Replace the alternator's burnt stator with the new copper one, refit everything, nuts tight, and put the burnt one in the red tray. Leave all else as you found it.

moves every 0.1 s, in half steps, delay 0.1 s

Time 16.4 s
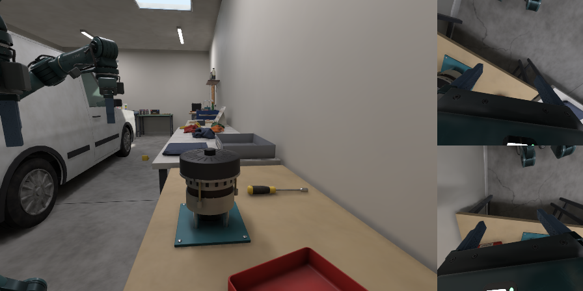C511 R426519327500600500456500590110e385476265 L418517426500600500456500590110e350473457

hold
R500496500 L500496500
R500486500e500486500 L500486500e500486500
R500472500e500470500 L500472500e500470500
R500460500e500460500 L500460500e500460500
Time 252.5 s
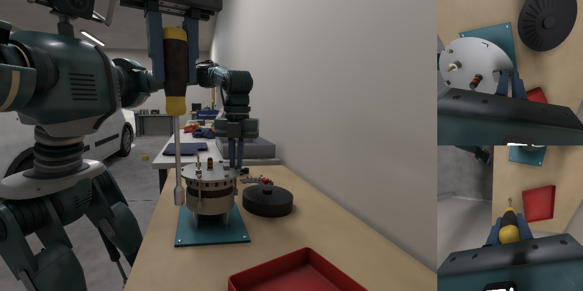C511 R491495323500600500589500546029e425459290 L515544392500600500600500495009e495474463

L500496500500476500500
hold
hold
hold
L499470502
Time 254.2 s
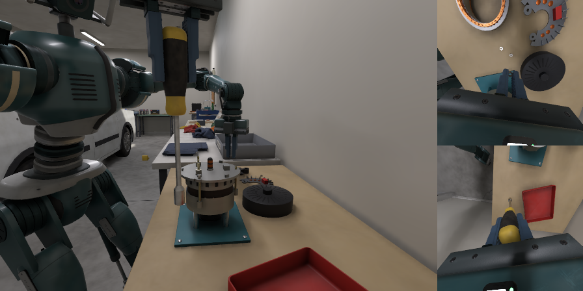C511 R491495323500600500589500546029e425459290 L515556441500600500591500459009e484479507

L499614547e492544514
L500606523e503538492
Re502500501 L501588506
L500562500e508530483
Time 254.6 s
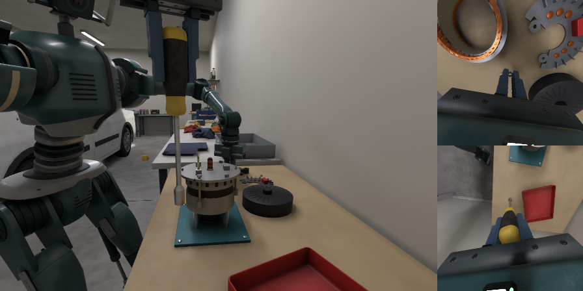C511 R491494323500600500589500546029e425458290 L515576447499600500590501457009e484488507

L500540500e506516489
L503514500
hold
L500500500
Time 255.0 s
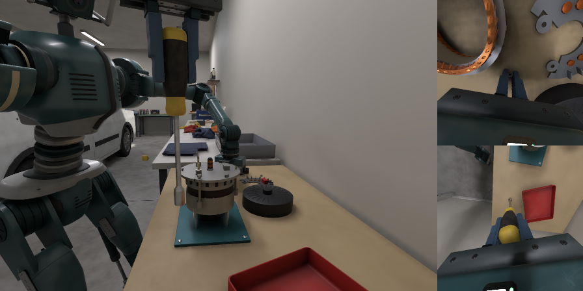C511 R491495323500600500589500546029e425459290 L515583447500600500590500457009e485491506

hold
L500500500500500500510
L500500500500500500508
hold
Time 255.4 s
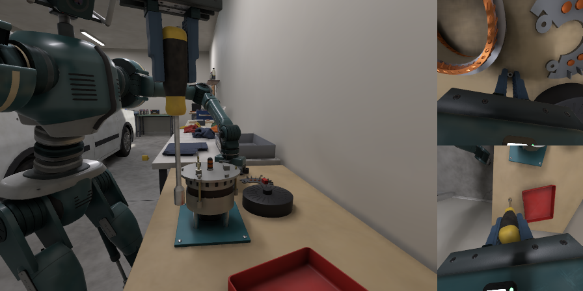C511 R491495323500600500589500546029e425459290 L515583447500600500590500457019e485491506

hold
hold
hold
L500470500
L498436499
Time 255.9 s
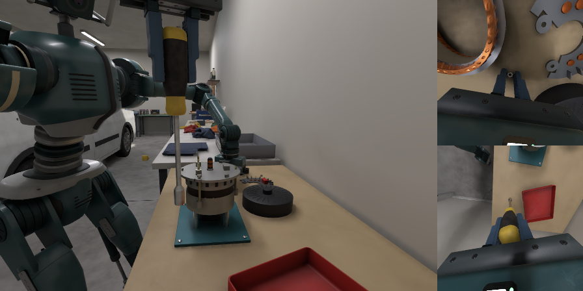C511 R491495323500600500589500546029e425459290 L515579447500600500590500457017e484490506

L498400493
L495382486
L492374471e496446505
L485386456499508502497e505448486
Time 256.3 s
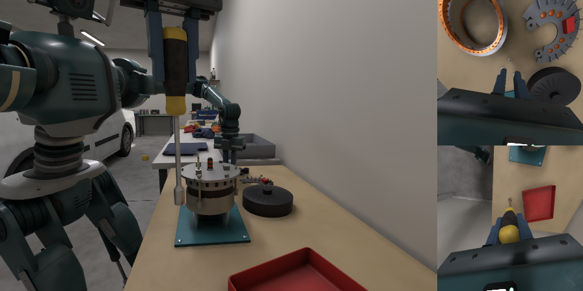C511 R491494323500600500589500546029e425459290 L514554443500600500590500457017e483480509

L485412454500544500500
L486440459502584501500
L487456460502606501500
L489464459499612502500
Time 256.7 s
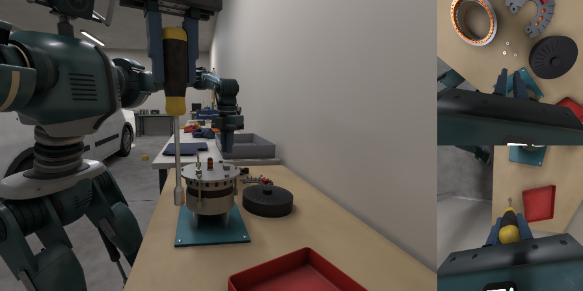C511 R491495323500600500589500546029e425459290 L510541434500600500548500412014e485474504

L488468453499614502500e514484468
L485472451500616500500
L483474447500614500500
L482476444500614500500
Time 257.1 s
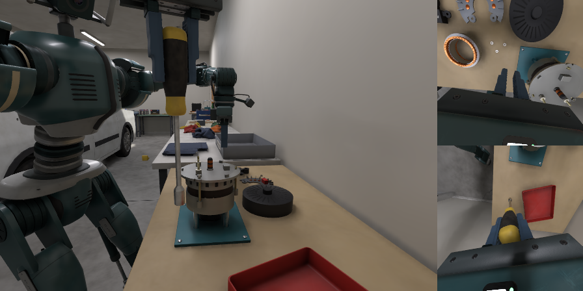C511 R491495323500600500589500546029e425459290 L507535424500600500475500403014e488471497

L482478441500614500500
L483480437500614500500e517492445
L483482437500612500500e514490445
L481480436499614502500
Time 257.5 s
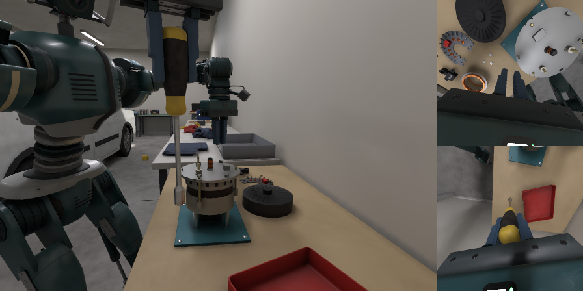C511 R491495323500600500589500546029e425459290 L503530409500600500407500463014e492470485

L480482437499614502500
L481482436500616500500
L480482437500614500500
L480482437500614500500
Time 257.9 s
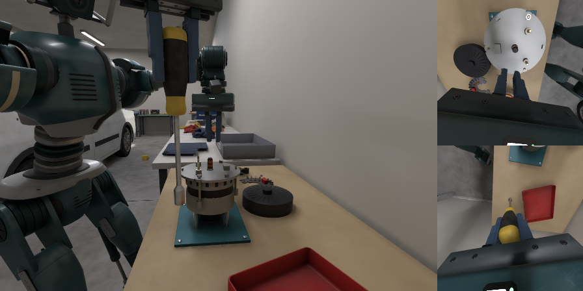C511 R491495323500600500589500546029e425459290 L499527397500600500407500536014e494470472

L481486438500616500500
L482490441500616500500e499500442
L483494447500614500500e497500448
L486500452500614500500e497506455
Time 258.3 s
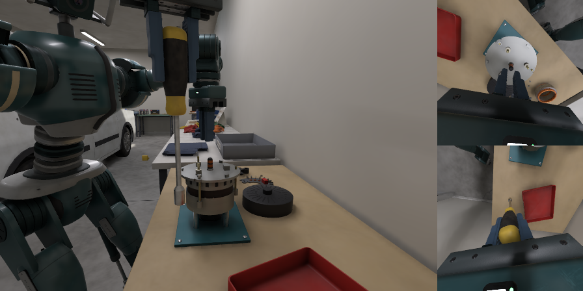C511 R491495323500600500589500546029e425459290 L495524384500600500467500594014e494470460

L489512459499614502500e497514460
L489520464499614502500
L490528470500616500500
L492536474500614500500
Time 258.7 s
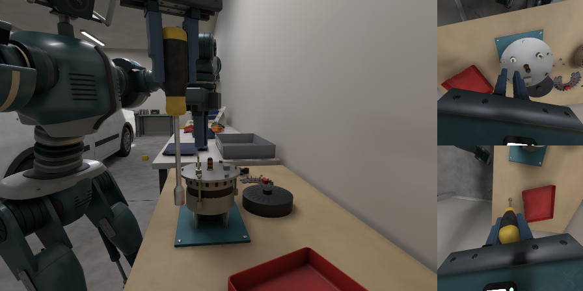C511 R491495323500600500589500546029e425459290 L492529376500600500558500581014e493474452

L495546484500610500500
L497550490500604500500
L499542494500582500500
L500532497500556500500
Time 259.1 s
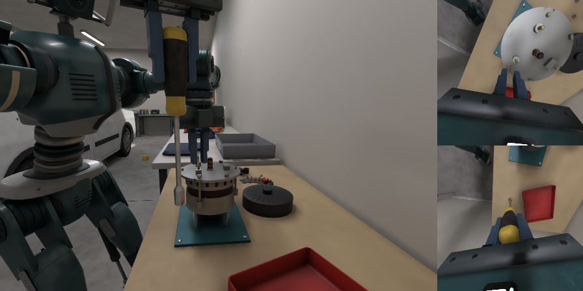C511 R491495323500600500589500546029e425459290 L492539373500600500596500527014e493480449

L500516500500530500500
hold
hold
L502508501500506500500
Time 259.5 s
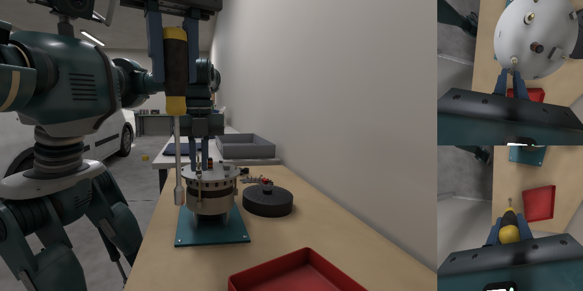C511 R491495323500600500589500546029e425459290 L492540373500600500598500518014e493482449

L502516501501510498500
L502520501501508498500
L500518500
L500512500
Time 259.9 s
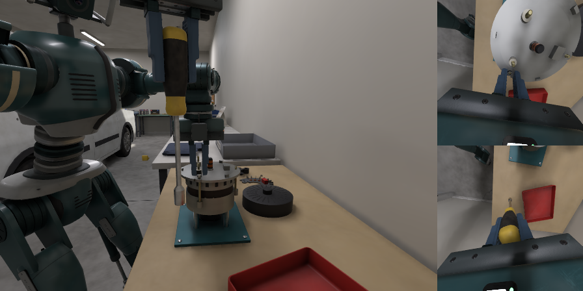C511 R491495323500600500589500546029e425459290 L492544374500600500599499513014e493483449

L500504500500500500486
hold
hold
hold
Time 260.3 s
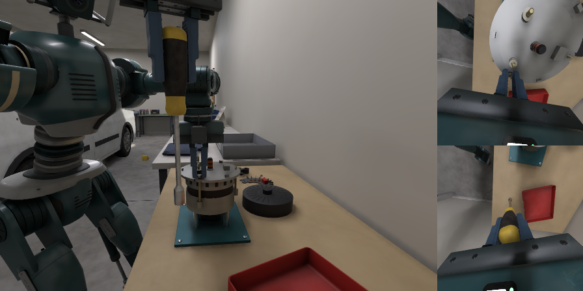C511 R491495323500600500589500546029e425459290 L492544374500600500599500513010e493484449

L500500500500492500500
L500500500500450500500
L500500500498408499500
L500500500498388499500
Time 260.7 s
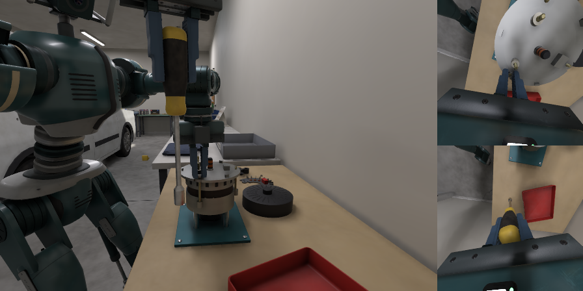C511 R491495323500600500589500546029e425459290 L492544374501600500589499546010e493484449

L500500500498384499500
L500500500500384500500
L500500500498382499500
L500500500498382499500
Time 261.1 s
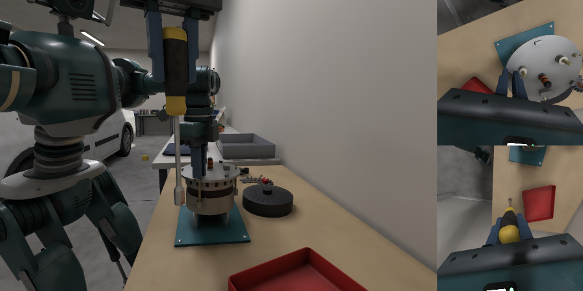C511 R491495323500600500589500546029e425459290 L492544374500600500511500599010e493484449

L500500500498382499500
L500500500498384499500
L500500500498382499500
L500500500498382499500e501494498
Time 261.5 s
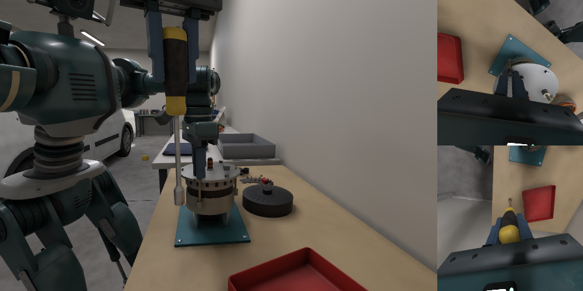C511 R491495323500600500589500546029e425459290 L492544374500600500440500580010e493484449

L500500500500382500500
L500500500500384500500
L500500500498382499500
L500500500498384499500
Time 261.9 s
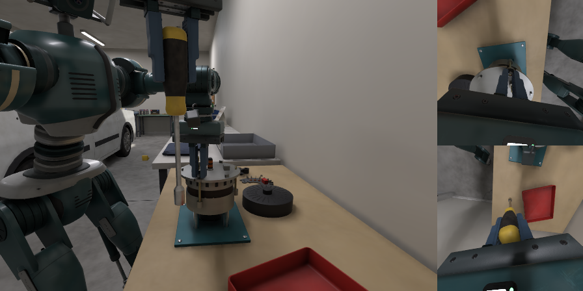C511 R491495323500600500589500546029e425459290 L492544374500600500400500494010e493483449

L500500500498382499500
L500500500500382500500
L500500500500384500500
L500500500501382498500
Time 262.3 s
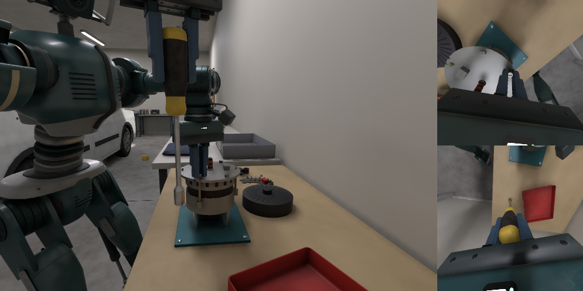C511 R491495323500600500589500546029e425459290 L492544374500600500440500420010e493483449

L500500500501382498500
L500500500498382499500
Re500502500 L500500500498384499500e500490500
L500500500500382500500
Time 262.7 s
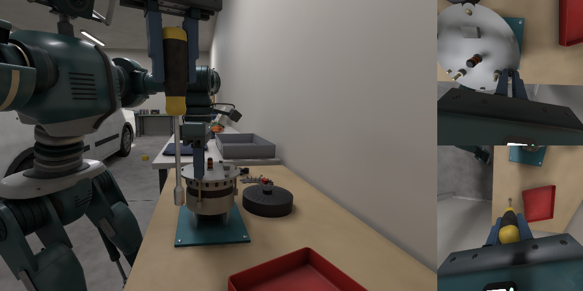C511 R491495323500600500589500546029e425459290 L492544374500600500524500403010e493483449

L500500500500384500500
L500500500500382500500
L500498500500388500500
L500496500500432500500
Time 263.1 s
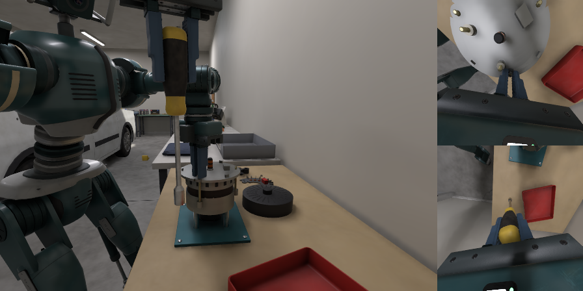C511 R491495323500600500589500546029e425459290 L492544374500600500587500450010e493482449

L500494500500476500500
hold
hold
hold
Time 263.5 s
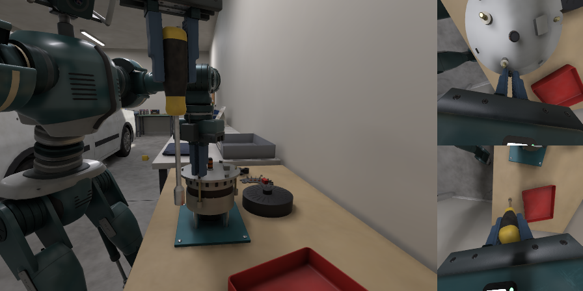C511 R491495323500600500589500546029e425459290 L492543373500600500589500454010e493481449

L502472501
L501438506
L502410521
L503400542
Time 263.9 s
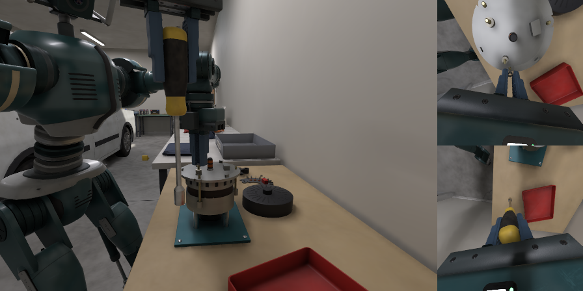C511 R491495323500600500589500546029e425459290 L493529377500600500589500454011e493476451

L509422577
L512460607
L514496621
L513522622
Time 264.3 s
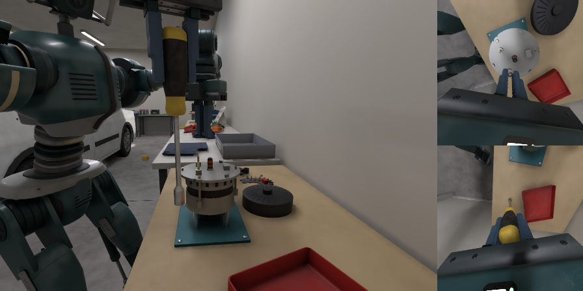C511 R491495323500600500589500546029e425459290 L495521396500600499589499454010e494471472

L514536624
L513542625
L513542625
L513540622
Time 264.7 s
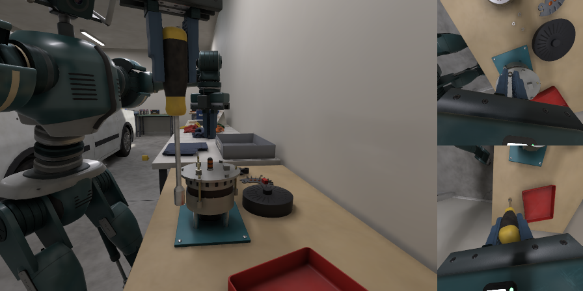C511 R491495323500600500589500546029e425459290 L498529423500600499589499454010e489476498

L514538621
L514540621
L514538621
L514538621
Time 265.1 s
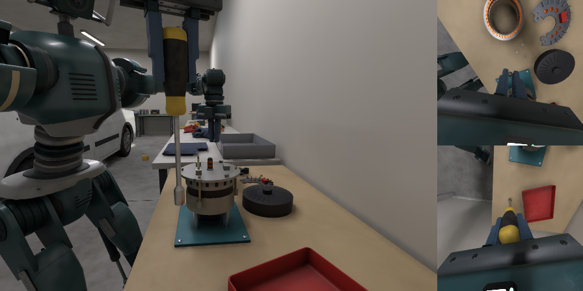C511 R491495323500600500589500546029e425459290 L501538449500600500589500454010e474482520

L514538621
L513540622
L514542621
L514546618500500500500
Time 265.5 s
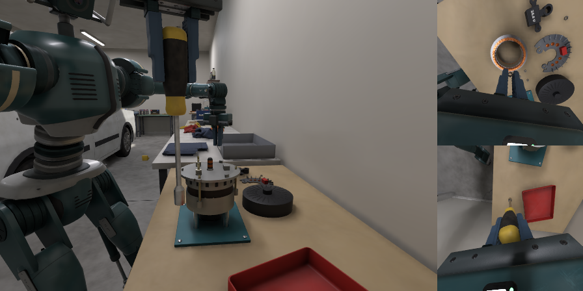C511 R491495323500600500589500546029e425459290 L504546475500600500589500454010e457485534

L514556614
L512570600
L509592574
L507610548
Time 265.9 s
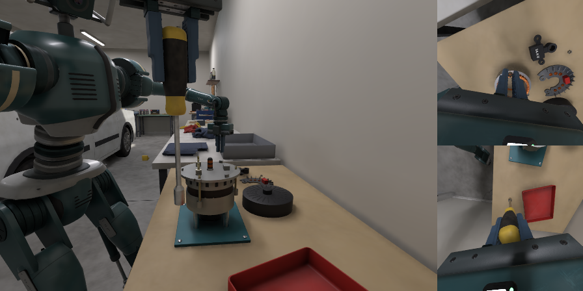C511 R491495323500600500589500546029e425459290 L507565498500600500589500454010e447486539

L504604521
L501588506e530512487
L500560497
L501534498
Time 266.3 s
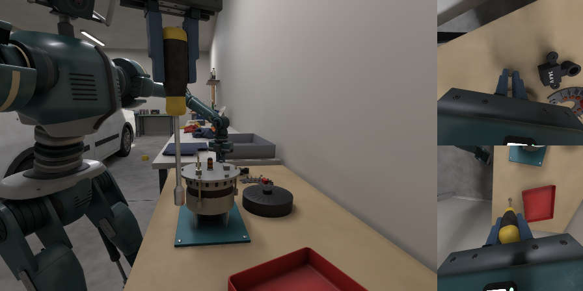C511 R491495323500600500589500546029e425459290 L507581499500600500589500454010e452489536

L497516500
L500504500
hold
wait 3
L500500500500500500510
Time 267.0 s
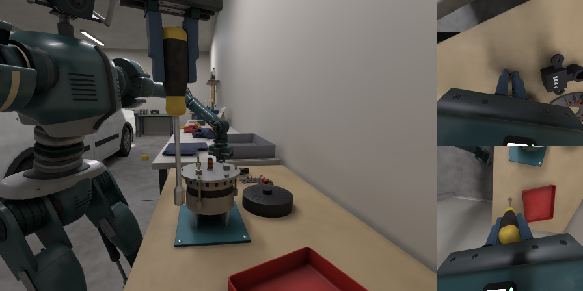C511 R491495323500600500589500546029e425459290 L507583499500600500589500454010e453489536

L500500500500500500507
hold
hold
hold
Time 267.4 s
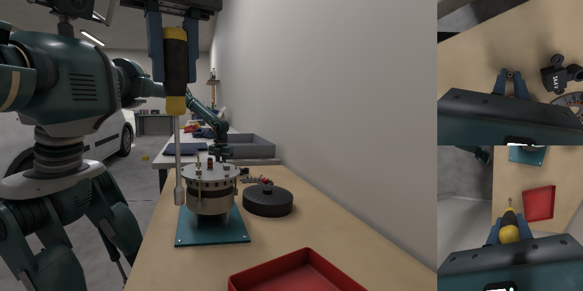C511 R491495323500600500589500546029e425459290 L507583499500600500589500454017e453489536

hold
L500472500
L500438497
L500406493
L499392484500504500519
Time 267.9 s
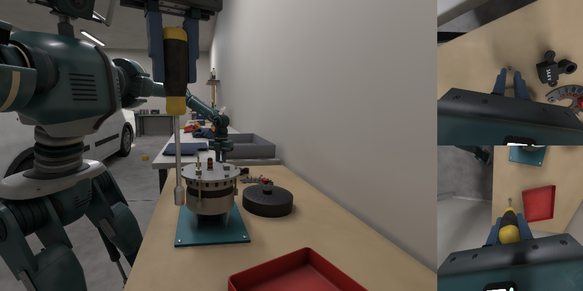C511 R491495323500600500589500546029e425459290 L507568498501600500589499453019e449487538

L501398463500532500500
L500416437500566500500
L501440416502590501500
L502456401502604501500
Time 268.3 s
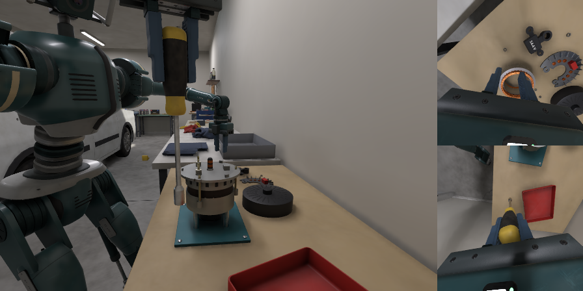C511 R491495323500600500589500546029e425459290 L507553487501600500562500422036e452485537

L502462391499610502500e573492460
L502466388499610502500e576488452
L503466390500610500500e574488445
L502466388500612500500e575486434
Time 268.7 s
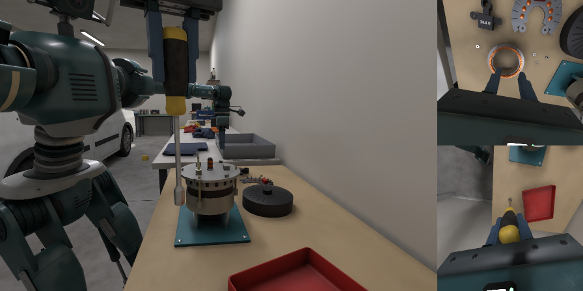C511 R491495323500600500589500546029e425459290 L508544460500600500474500403036e467483527

L503464390500610500500
L503464390500610500500
L502464388499612502500
L502466388499610502500
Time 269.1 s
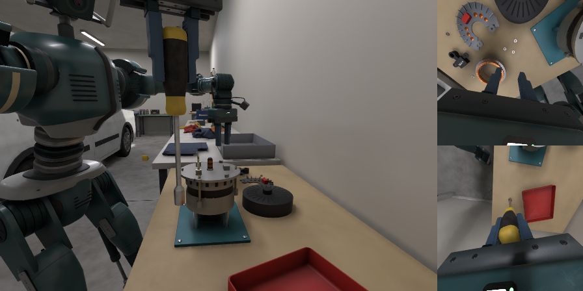C511 R491495323500600500589500546029e425459290 L508537439500600500417500445036e482480510

L503466390500608500500
L502464391500610500500e542480404
L502464391500610500500e534476403
L503466390498610499500
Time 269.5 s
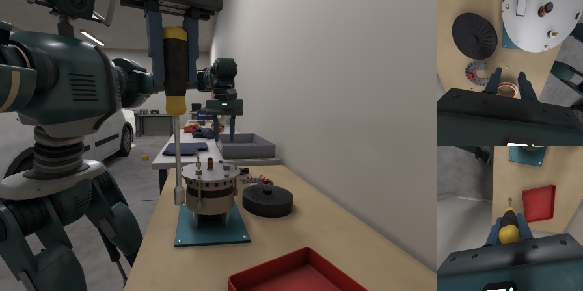C511 R491495323500600500589500546029e425459290 L508528412500600501406500533036e492476488

L502470394499608502500
L502474398499608502500
L502504421500608500500
L501536448498602499500
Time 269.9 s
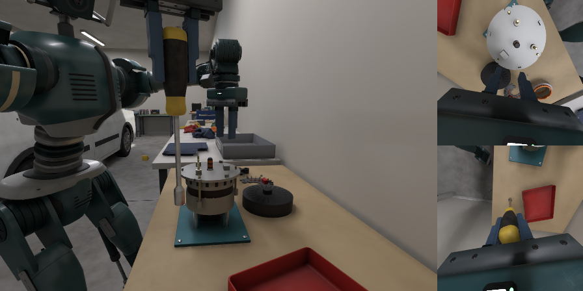C511 R491495323500600500589500546029e425459290 L509527392500600501458499591036e495475467

L501550478500578500500
L501546496500554500500
L500528500498528499500
hold
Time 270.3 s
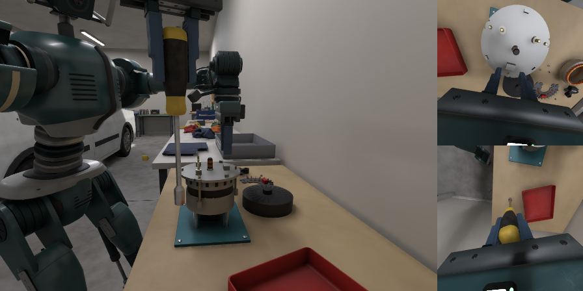C511 R491495323500600500589500546029e425459290 L509534391500600500491500600036e495480465

L499500502500500500500
hold
L500504500
L502522501
L500542503
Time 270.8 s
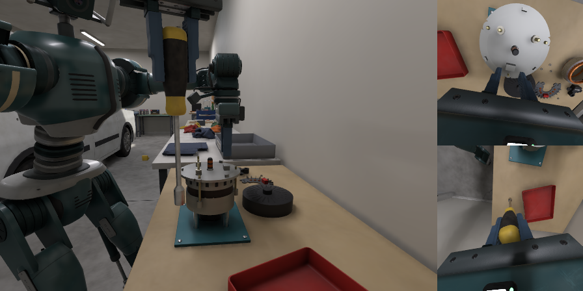C511 R491495323500600500589500546029e425459290 L509536391500600500491500600036e495481465

L500548503500498500500
L500542500
L500524500
L500508500
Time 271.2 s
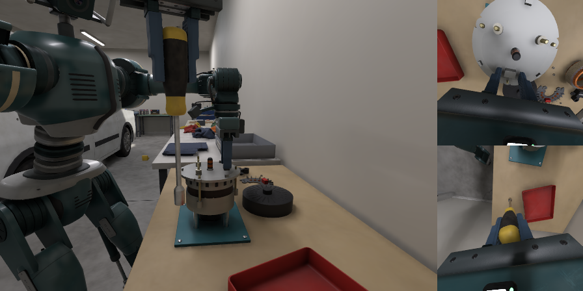C511 R491495323500600500589500546029e425459290 L509545391500600500490500600036e495486465

hold
L500500500500500500464
hold
hold
hold
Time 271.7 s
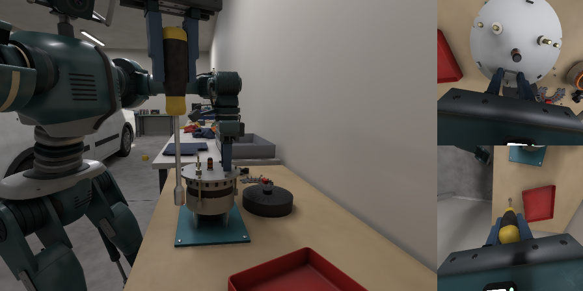C511 R491495323500600500589500546029e425459290 L509545391500600500490500600024e495486465

hold
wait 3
L498484499
L498466499
L498440499
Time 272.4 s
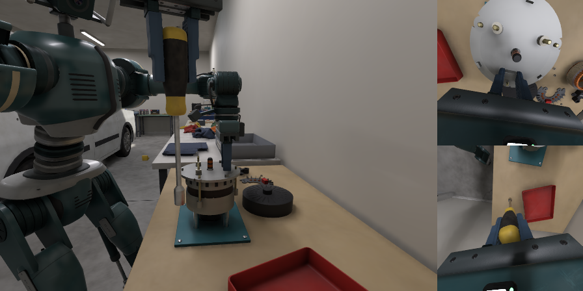C511 R491495323500600500589500546029e425459290 L509542391501600500490500600024e495484465

L498416503
L494398515
L485400534
L469424567
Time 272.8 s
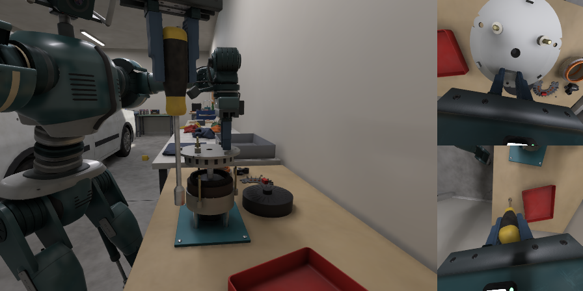C511 R491495323500600500589500546029e425459290 L508525393501600500490500600024e495475469

L458456596500500503500e488480596
L454474611e480488610
L450476615e470490613
L449482614
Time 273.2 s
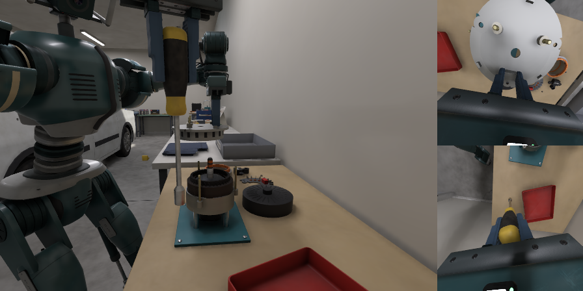C511 R491495323500600500589500546029e425459290 L498515417501600500490500600024e491472491

L450494610
L458530596
L465570576
L479600544
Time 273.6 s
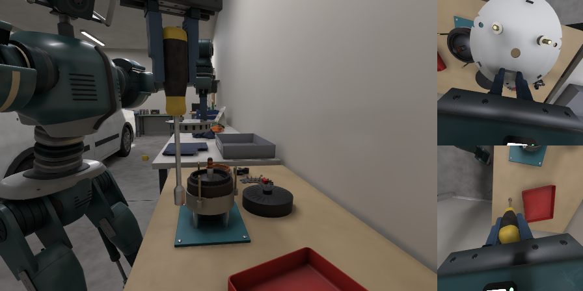C511 R491495323500600500589500546029e425459290 L490519435501600500490500600024e481477511

L492614517
L498622503e496546509
L499620502
L499618502
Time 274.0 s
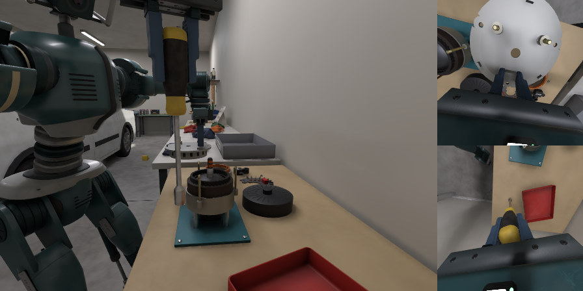C511 R491495323500600500589500546029e425459290 L488548439501600500490500599024e479487514

L499618502
L500600500
L498578499
L498552499
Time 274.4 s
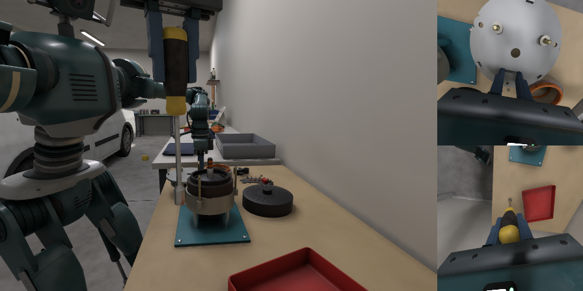C511 R491495323500600500589500546029e425459290 L488570439501600500490500600024e479498512

L499530502
L500512500
hold
hold
